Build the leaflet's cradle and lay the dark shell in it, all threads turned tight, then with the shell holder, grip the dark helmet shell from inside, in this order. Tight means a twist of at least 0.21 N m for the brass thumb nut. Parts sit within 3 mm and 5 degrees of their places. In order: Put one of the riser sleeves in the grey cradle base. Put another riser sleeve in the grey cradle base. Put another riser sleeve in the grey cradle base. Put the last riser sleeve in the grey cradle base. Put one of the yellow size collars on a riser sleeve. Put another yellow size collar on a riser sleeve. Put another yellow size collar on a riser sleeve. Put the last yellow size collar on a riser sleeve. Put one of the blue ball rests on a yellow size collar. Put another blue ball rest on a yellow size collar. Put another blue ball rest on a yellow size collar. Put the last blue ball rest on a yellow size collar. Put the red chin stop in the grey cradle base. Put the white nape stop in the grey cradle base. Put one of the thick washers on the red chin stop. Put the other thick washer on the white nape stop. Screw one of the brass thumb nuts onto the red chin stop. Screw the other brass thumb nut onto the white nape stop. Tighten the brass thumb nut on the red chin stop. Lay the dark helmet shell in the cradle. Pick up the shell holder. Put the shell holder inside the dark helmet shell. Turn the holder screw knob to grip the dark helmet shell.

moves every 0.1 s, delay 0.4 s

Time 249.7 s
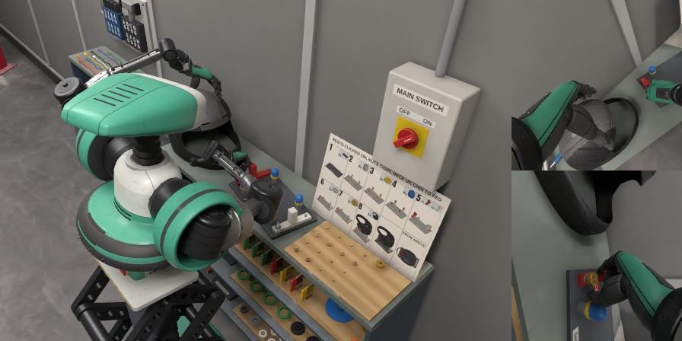C538 R488760573543590491518501598014t515526625i515568626m506543574r490540566l479539559e503704479 L456694600499600500414499449096t515512623i521394624m504394625r487393622l472396602e358671563

R517500487t502503500
R523500497t500501500i500499500
R517501509t499499500
R500500515
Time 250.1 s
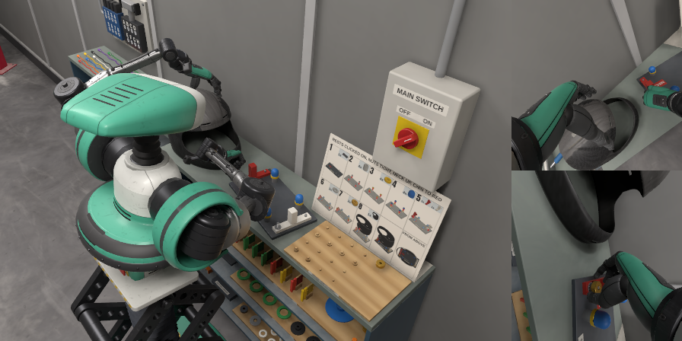C538 R481760572543590492518500598015t515525624i515567625m506543574r490540566l479539559e502705479 L456694600499600500414499449096t515512623i521394624m504394625r487393622l472396602e358671563

R482499512
R477500502
R482499490t504505500
R499499485t504507500
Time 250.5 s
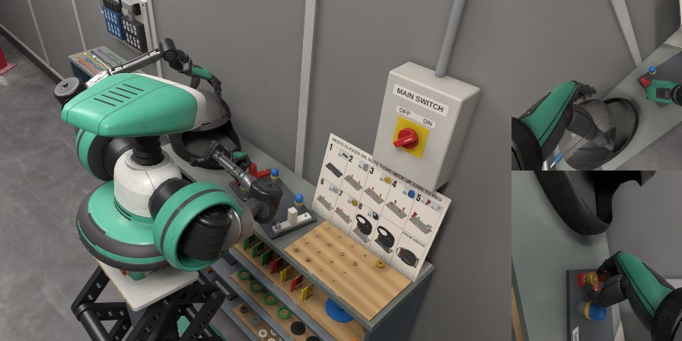C538 R488760573543590491518501598014t515526624i515568626m506543574r490540566l479539559e503704479 L456694600499600500414499449096t515512623i521394624m504394625r487393622l472396602e358671563

R518500487t501503500
R523500497t500501500
R517500509t500499500
R500499515e487493510
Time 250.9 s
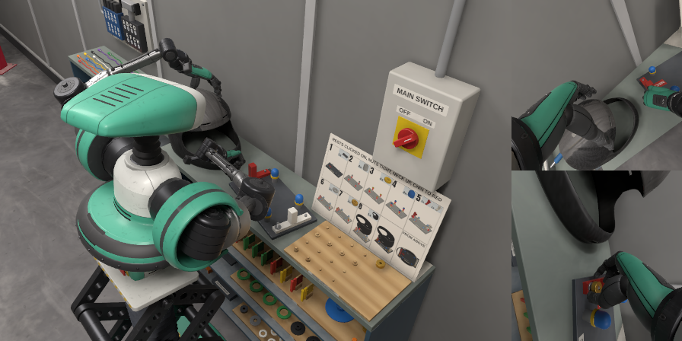C538 R481760572543590492518500598016t515525625i515568626m506543574r490540566l479539559e502705479 L456694600499600500414499449096t515512623i521394624m504394625r487393622l472396602e358671563

R483499513e481494512
R477500502e488499507
R482499490t503505499
R499499485t503508499
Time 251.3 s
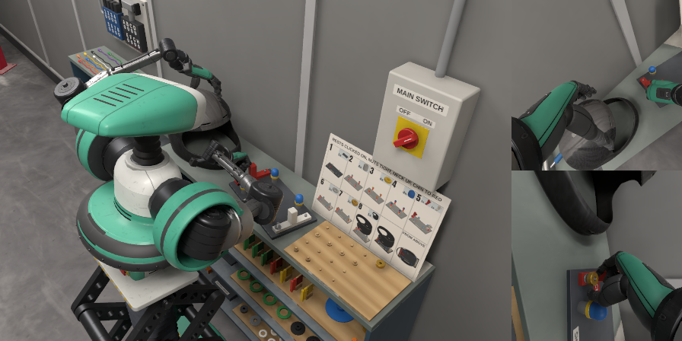C538 R488760573543590491518501598014t515526625i515568626m506543574r490540566l479539559e503704479 L456694600499600500414499449096t515512623i521394624m504394625r487393622l472396602e358671563

R517500487t501503500
R522500497t500501500
R517500509t500499500
R500500515i500497499
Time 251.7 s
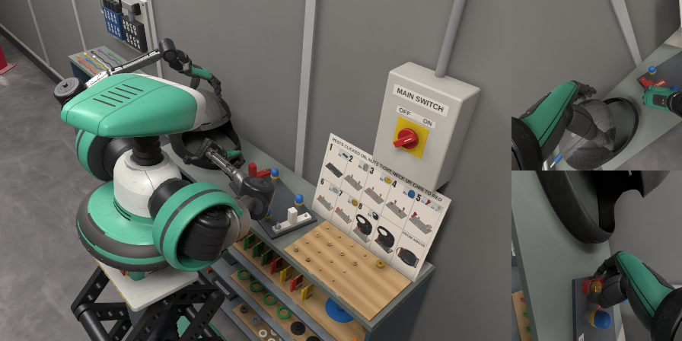C538 R482760571543590492518500598015t515526624i515569626m506543574r490540566l479539559e503704479 L456694600499600500414499449096t515512623i521394624m504394625r487393622l472396602e358671563

R482500513
R481500504i499500500
R492499495
R504499491t505508499
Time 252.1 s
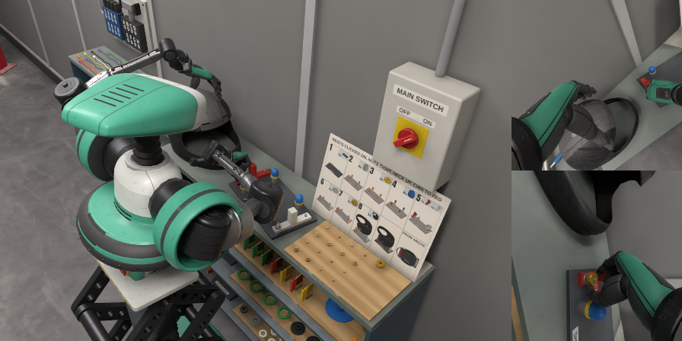C538 R488760573543590491518501598014t515526624i515568626m506543574r490540566l479539559e503704479 L456694600499600500414499449096t515512623i521394624m504394625r487393622l472396602e358671563

Rt503507499
Rt501503500
Rt499501500
Rt499500500
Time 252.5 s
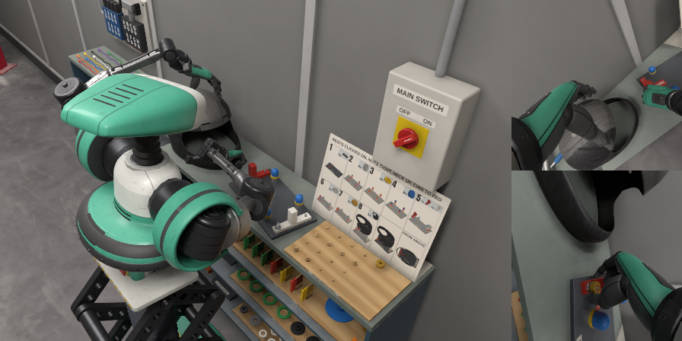C538 R484760573543590491518501598017t514523625i515568626m506543574r490540566l479539559e502705479 L456694600499600500414499449096t515512623i521394624m504394625r487393622l472396602e358671563

R501500500500497502500t499498500i500501500
R502500500499491505500t499497500
R502500499499487507500i500501500e518498490
R501499499500486508500t500499500
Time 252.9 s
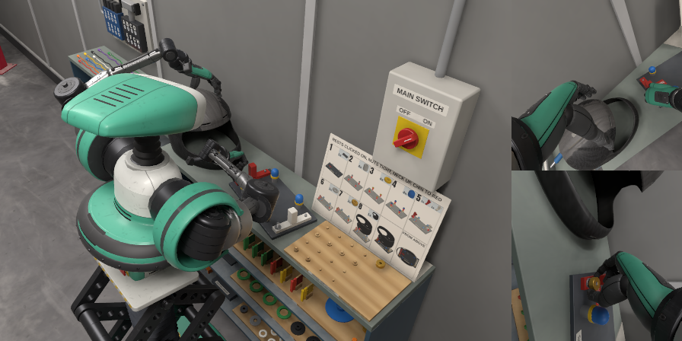C538 R485760572543590491518501598015t516526624i515568626m506543574r490540566l479539559e503705479 L456694600499600500414499449096t515512623i521394624m504394625r487393622l472396602e358671563

R501500499500486508500
R501501499500485508500
R501500499500485508500
R502500499499486508500
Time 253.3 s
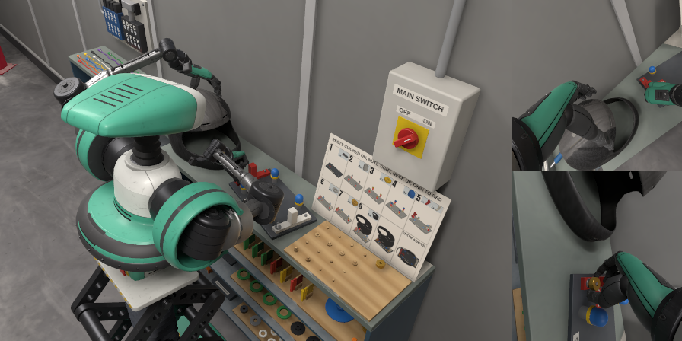C538 R485761572538593496505502600018t515523625i515569626m506543574r490540566l479539559e509704476 L456694600499600500414499449096t515512623i521394624m504394625r487393622l472396602e358671563

R502500499499486508500
R502499499500486508500
R501499500500489507500
hold
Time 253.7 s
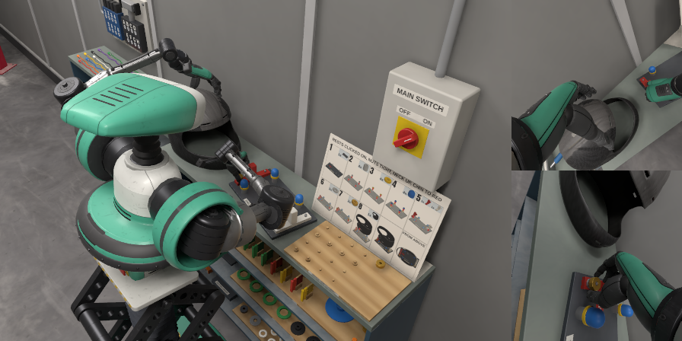C538 R485761572527596502484502599018t515523624i515569626m506543574r490540566l479539559e514705471 L456694600499600500414499449096t515512623i521394624m504394625r487393622l472396602e358671563

R500500500500498501500
hold
hold
Rt500503500i500496500
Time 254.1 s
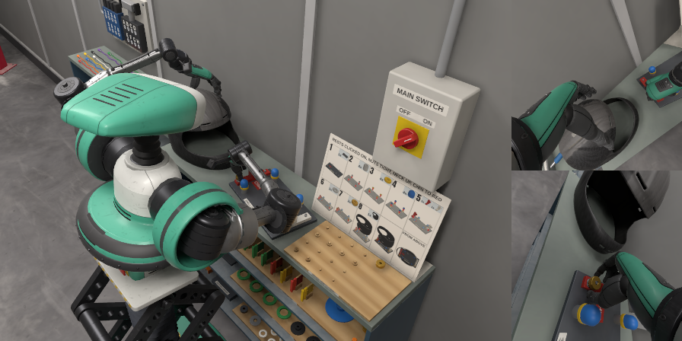C538 R485761572517598505467501594018t515523624i515569626m506543574r490540566l479539559e517705469 L456694600499600500414499449096t515512623i521394624m504394625r487393622l472396602e358671563

Rt500506500i500494500
Ri500494500
R499499500t500501500i500494500
Rt501508498i501491498r500500499
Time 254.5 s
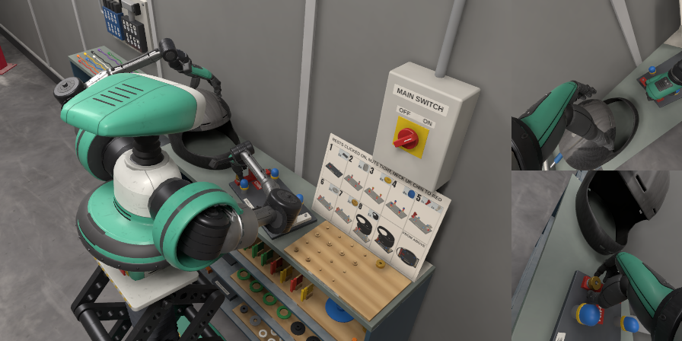C538 R485761572517598506466500594017t515524624i515569626m506543574r490540566l479539559e517705469 L456694600499600500414499449096t515512623i521394624m504394625r487393622l472396602e358671563

R499500500500502500500t502522493i504478492m500500497r500500497l500500498
R500500500500508500500t504535486i506467484
R499499500500514500500t505537484i507466482m500500497r500500497l501500497
R498497500501517500500t505536484i506465482m500500497r500500497e496500504
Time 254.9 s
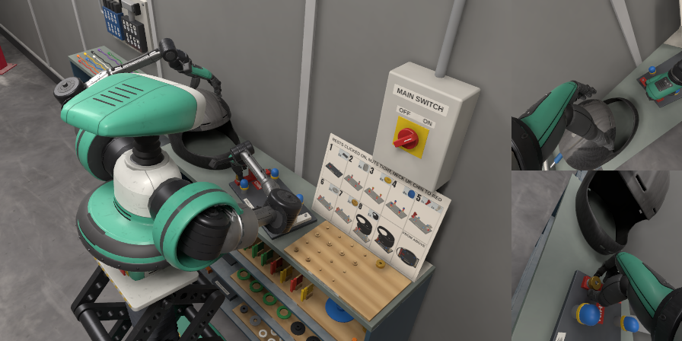C538 R485761572517598505466501594012t515526625i515564626m506543574r490540566l479539559e517705469 L456694600499600500414499449096t515512623i521394624m504394625r487393622l472396602e358671563

R497496500501518500500t507535484m500500497r500500497l501501498
R498496500500519500500t509535484i506467483m500500497r500500497l500500498
R498496500500519500500t511535484m500500497r500500497l500500498
R499497500500519500500
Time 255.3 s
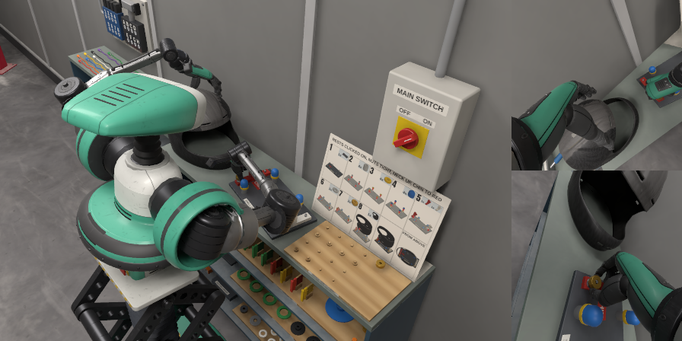C538 R485762572517598503482501598006t511531624i516560625m506544571r490540562l479540556e516706470 L456694600499600500414499449096t515512623i521394624m504394625r487393622l472396602e358671563

R499497500500519500500t514536483m500500497r500501497l500501498
R499497500499519500500
R499497499499518499500t515536483i505468483m500500497l500501498
R499497499499512499500t516537483m500501498r499501499
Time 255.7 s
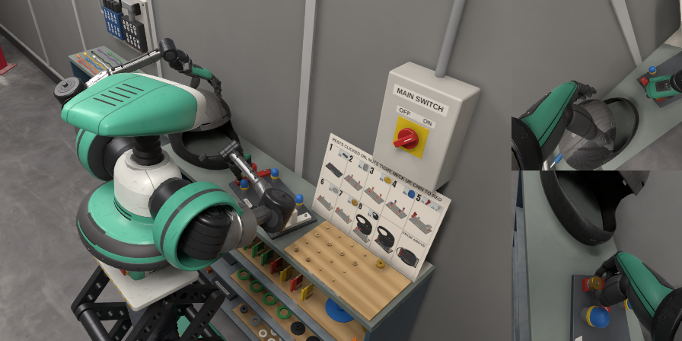C538 R485762572517599499508500600006t508530624i517560625m506544567r491540559l479540554e512707472 L456694600499600500414499449096t515512623i521394624m504394625r487393622l472396602e358671563

hold
hold
Rt513529490i503475489r500501499l500501499
R498498500499501500500t503510497i500491497r500501500l500501500
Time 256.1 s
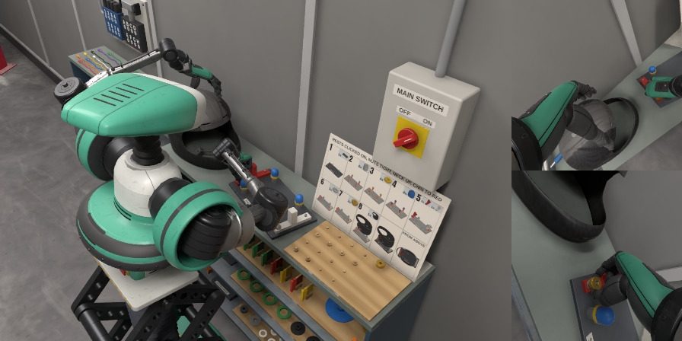C538 R485761572516599495530500595007t508530624i518560625m506544564r490541557l479541552e508708474 L456694601499600500414499449096t515512623i521394624m504394625r487393622l472396602e358671563

Rt497500500i501500500r500499500l500500501
Rt497499499i501501500r500499501l500499501
Rt498499499i501502500
Rt500498500i501501500
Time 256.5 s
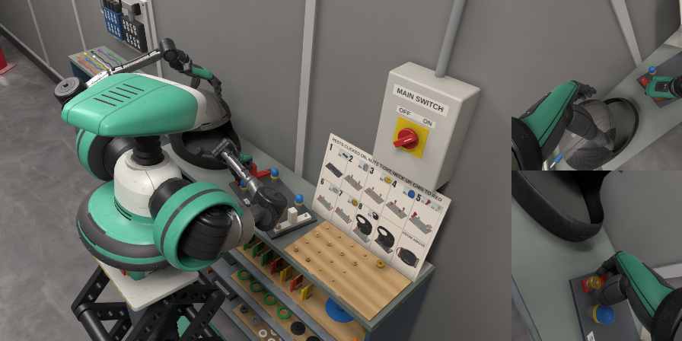C538 R486761572516598494531500595008t511529624i516560625m506545563r490542556l478542551e508708474 L456694600499600500414499449096t515512623i521394624m504394625r487393622l472396602e358671563

Rt501494500i501504500m500499502r500500501l501500501
Rt504492501i499509500m500499505r500500503
R500499499t505495500i498510499m500500506r500499503l501498503
Rt504499500i498505500m500500506r500499506l501498504
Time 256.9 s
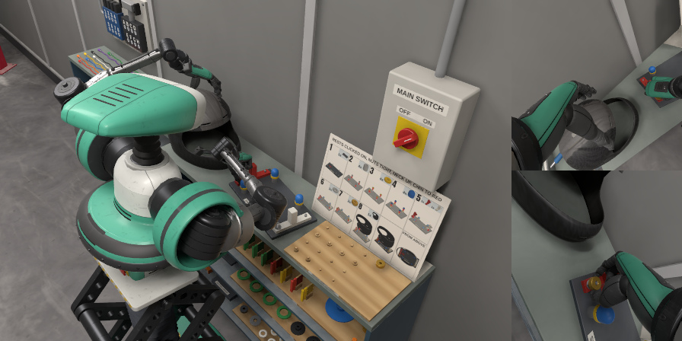C538 R485761572516598494531501595013t508526624i517565625m506545563r490541557l478541552e507708475 L456694600499600500414499449096t515512623i521394624m504394625r487393622l472396602e358671563

R501498500t503501500i499500500m500500506e503495501
R500486500r500501503l500499503e508485504
R502472498500499499500m500500503r500500502l500500502e513479503
R511463490r500500502e520483495
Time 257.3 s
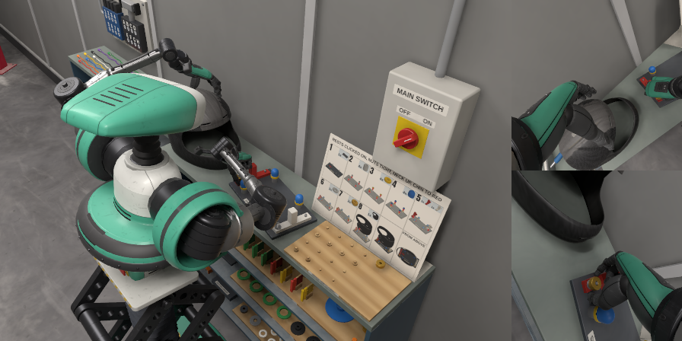C538 R485761572516598494531501595023t513521624i516574625m506544569r490540561l479539555e507708475 L456694600499600500414499449096t515512623i521394624m504394625r487393622l472396602e358671563

R521463481499498498500l500500501e526491485
R532473471499497497500l500500501e533496474
R540486464498496497500e536498466
R544495461498497497500e536499460
